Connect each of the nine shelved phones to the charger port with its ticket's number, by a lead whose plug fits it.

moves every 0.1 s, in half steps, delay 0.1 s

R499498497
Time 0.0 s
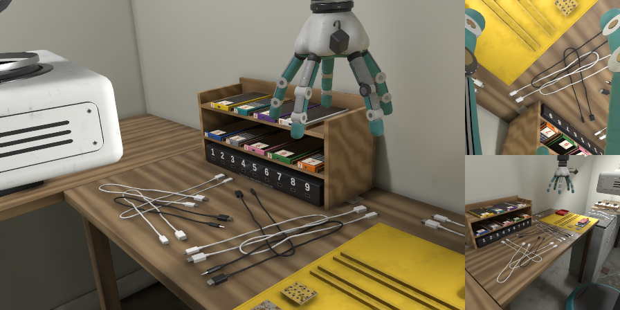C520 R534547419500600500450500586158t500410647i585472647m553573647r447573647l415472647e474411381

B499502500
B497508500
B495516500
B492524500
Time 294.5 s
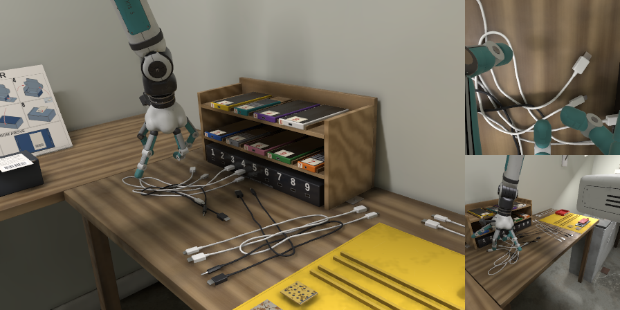C520 R453595525498596527596509474049t500448646i611464631m513518629r487518629l389464631e426445469

Rt500477501i503499497m507509506r493509506l496499496
Rt500466506m510514511r490515511
Rt500472505
Rt500491500
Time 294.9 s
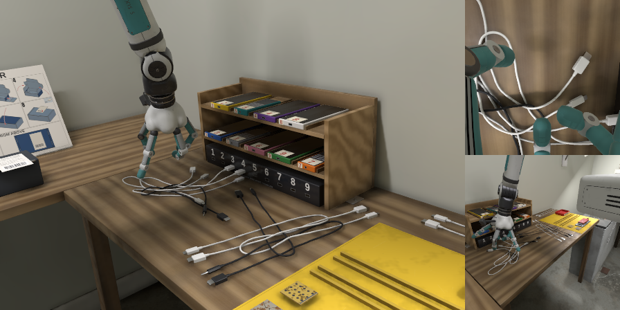C520 R453595525498596527596509474057t500440647i612464630m515520631r485520631l393465634e426445469

Rt500494500l495498495
Rt500493500
hold
Rt500501500
Rt500505500
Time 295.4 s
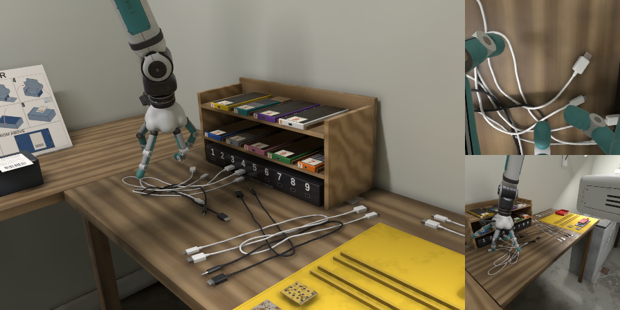C520 R453595525498596527596509474069t500431647i613463629m518524632r483524632l391465633e426445469

Rt500509500
Rt500510500
Rt500509500
Rt500507500
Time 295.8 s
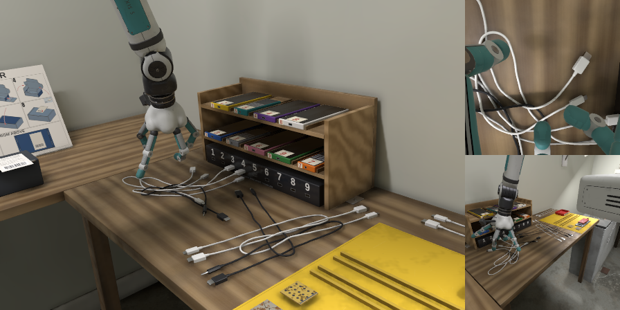C520 R453595525498596527596509474062t500442647i613463629m518524632r483524632l391465633e426445469

hold
Rt500501500
Rt500498500
Rt500496500
Rt500495500
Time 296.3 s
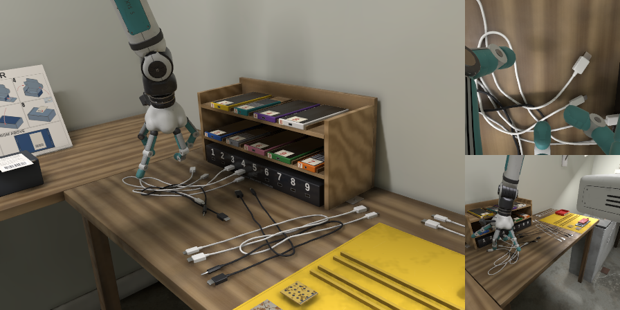C520 R453595525498596527596509474060t500445647i613463629m518524632r483524632l391465633e426445469

Rt500491500m499499499r501499499
Rt500508499i496501504m493491494r507491494l498500498
Rt500528494i494502505m488484488r512484488l501500501
Rt500538489i494502505m487483485r513483485l504501503
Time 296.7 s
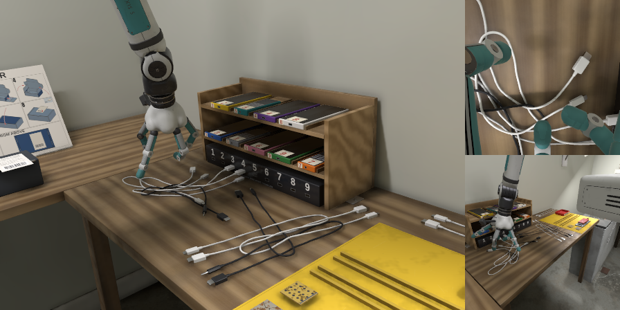C520 R453595525498596527596509474053t500445646i612464630m514519629r486519629l392465634e426445469

Rt500528490i494502505m492489491r508489491l505501504
Rt500495498i505498495m510514510r490514510l494498494
Rt500494495
Rt500503495i506498495m505509510r495508510l496499496
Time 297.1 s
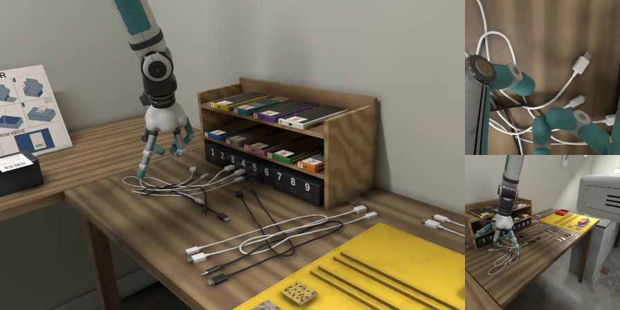C520 R453595525498596527596509474035t500467638i610464631m513517629r487518629l392465634e426445469

Rt500508495m501502504r499502504l496499497
Rt500502498m501502501r499501501
Rt500495500m503505500r497504500
Rt500495500l496499496
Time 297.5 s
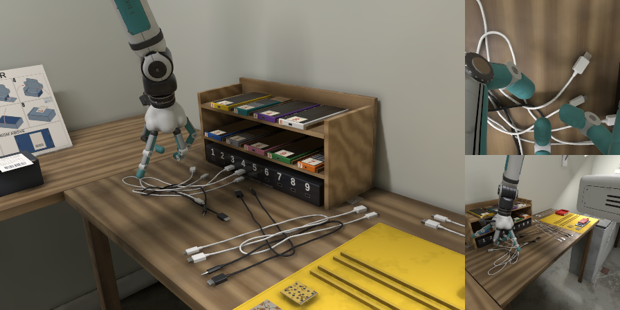C520 R453595525498596527596509474036t500474632i613463629m515521633r485521633l391465633e426445469

hold
Rl496499496
Rl498499498
hold
Ri503499497r505493502l494498494
Ri496502504r504495503l504502504
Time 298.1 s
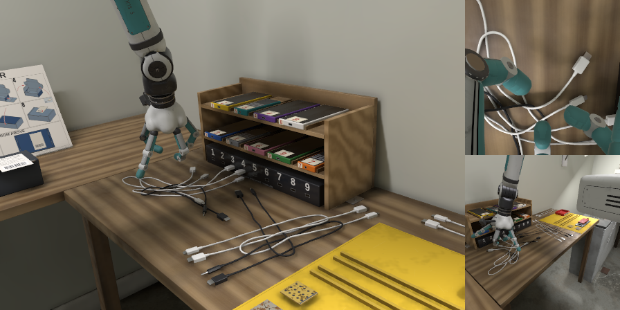C520 R453595525498596527596509474043t500470633i613463629m518524632r483523633l391464632e426445469

Ri484505513r503496504l509503507
Ri484505513r499501505l518506513
Ri479507514r498503505l522507513
Ri478507512r497504505l522507511
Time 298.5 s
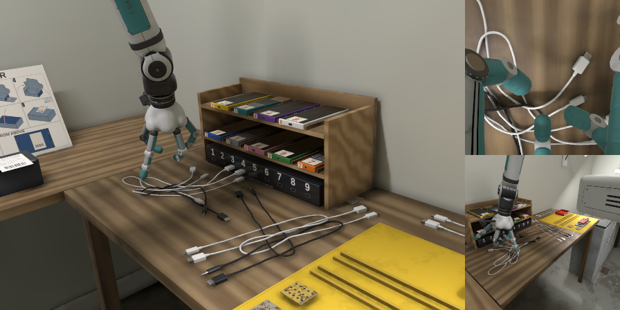C520 R453595525498596527596509474041t500470633i597468642m518524632r485521639l409471645e426445469

Ri477507511r497505505l521507509
Ri476508508r496505505l511504504
Ri476508506r497504504l505501501
Ri476508504l502500500
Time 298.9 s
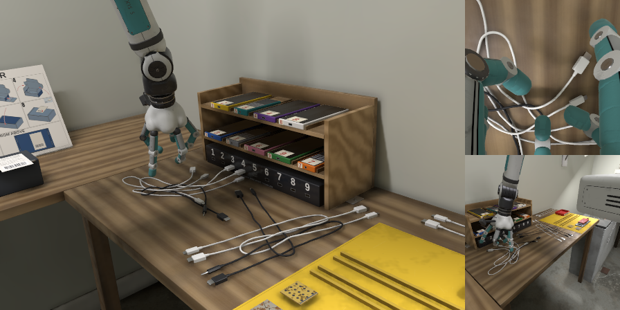C520 R453595525498596527596509474046t500470633i573476653m518524632r481526645l430477654e426445469

Ri476508502l499499500
Ri476508500l496499499
Ri476508498
Ri476508496l497499499
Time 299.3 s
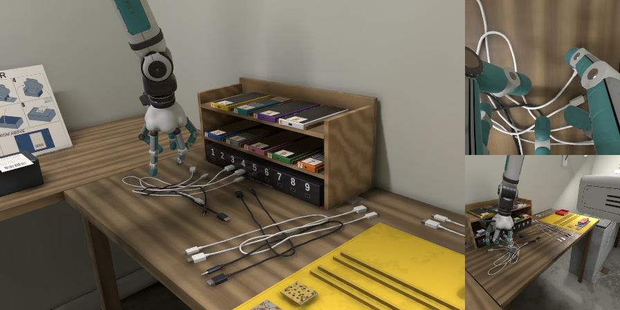C520 R453595525498596527596509474047t500470633i540487655m518524632r480528646l432478655e426445469

Ri477508494
Ri477507492
Ri478507490l497499499
Ri479507488
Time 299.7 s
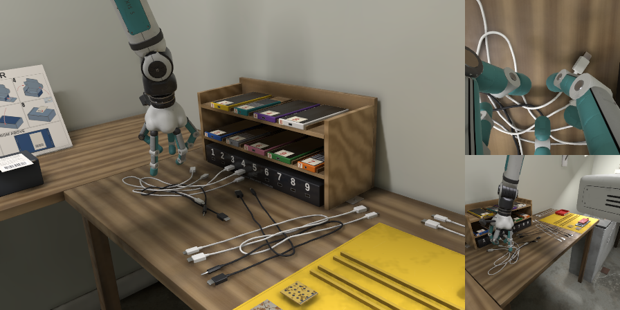C520 R453595525498596527596509474047t500470633i516495648m518524632r480528646l434478655e426445469

Ri480506487
Ri482506485
Ri483506484
Ri486505484
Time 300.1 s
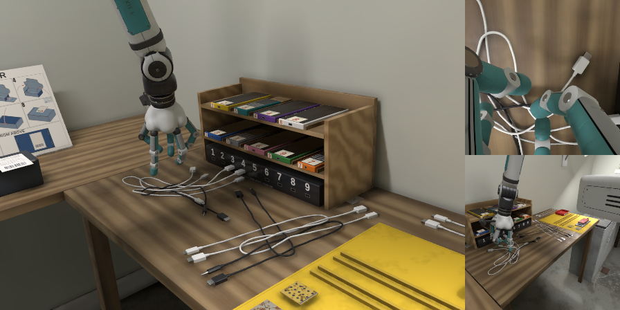C520 R453595525498596527596509474047t500470633i492502632m518524632r480528646l434479655e426445469

Ri491503487
Ri495502490
Ri497501491
Ri498500492
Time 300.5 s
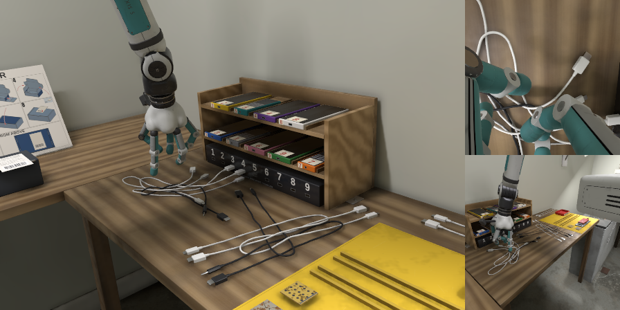C520 R453595525498596527596509474047t500470633i481507617m518524632r480528646l434479655e426445469

Ri498500492
Ri499500492
Ri500500492
Ri500500492
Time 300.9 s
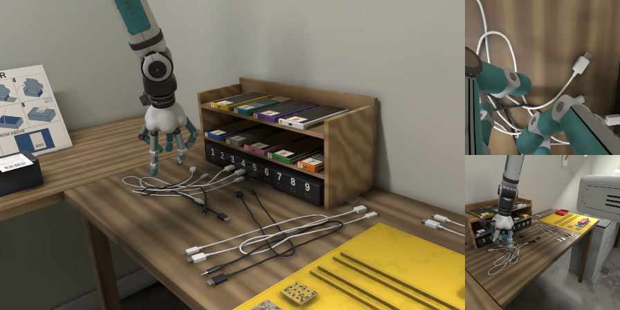C520 R453595525498596527596509474047t500470633i479507605m518524632r480528646l434479655e426445469

Ri500500492
Ri501500492
Ri501500493
Rr505493500l490497497
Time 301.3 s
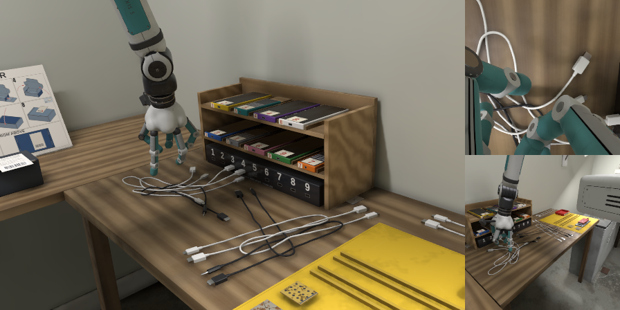C520 R453595525498596527596509474047t500470633i479507596m518524632r480528646l434479655e426445469

Rr506492501
Ri500500499r512483491l523507503
Rr512483490l525508503
Rr512483488l525508502
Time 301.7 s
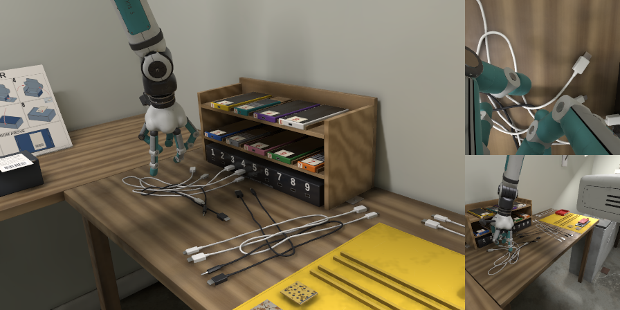C520 R453595525498596527596509474035t500470633i480507593m518524632r491513641l447483657e426445469

Rr511485487l525508499
Rr510486485l525508497
Rr509487484l524508495
Rr508489483l524508493
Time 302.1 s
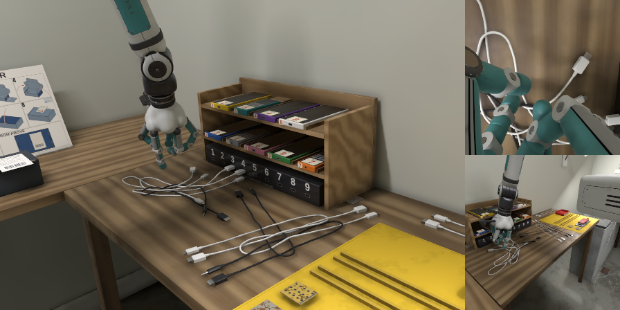C520 R453595525498596527596509474028t500470633i480507593m518524632r503495624l475492655e426445469

Rr507490482l523508491
Rr507491482l522507489
Rr506492481l519506489
Rr505493483l513504491
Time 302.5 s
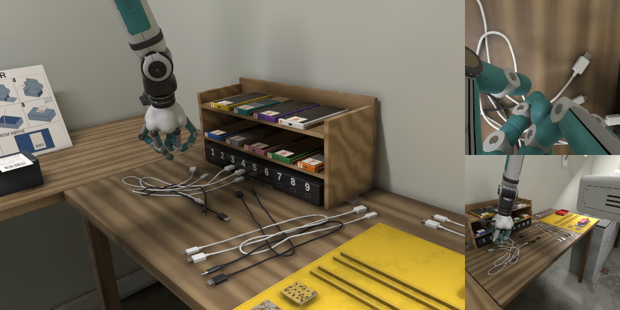C520 R453595525498596527596509474033t500470633i479507589m518524632r508489614l499500646e426445469

R501500498502500501500r505494484l509503492
R516514511510500503500r504494484l507503493
R536530525518500505500l507503493
R549538532523500508500r504495484l507503492
